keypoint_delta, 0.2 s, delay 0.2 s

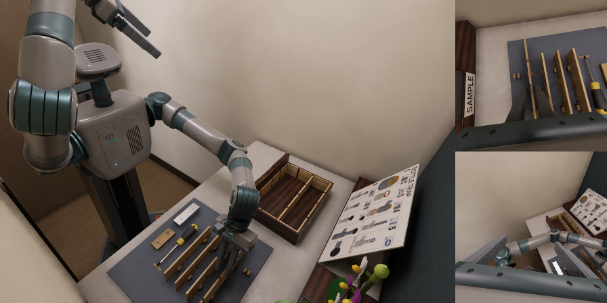R -231 172 776, 54 72 44, 41 24 -88, 128. L 6 749 375, -22 93 -29, -80 0 60, 25. Base. Camera 849, 2 60 80, 100 -3 0

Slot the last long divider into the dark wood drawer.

R500500500500500500500500500 L500542500 B500500500
